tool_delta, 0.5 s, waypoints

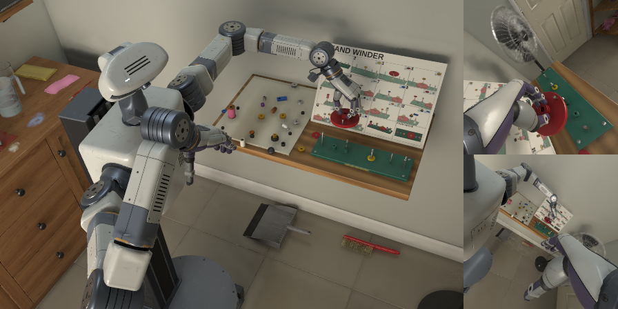R -127 728 723, -1 100 0, 53 0 85, 96, tips 15 -12 123, 21 106 124, 4 106 125, -13 107 122, -28 104 102. L 301 1040 1231, 0 100 -4, -82 3 57, 17, tips 16 -29 124, 24 -62 126, 6 -62 125, -10 -43 56, -22 -42 51. Base. Camera 1186, -6 70 71, 100 9 0

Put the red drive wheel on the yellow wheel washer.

R500499500500500500500 L527385549501497506485t502478493i498512496m500510496r499501501l500500500 B500500500
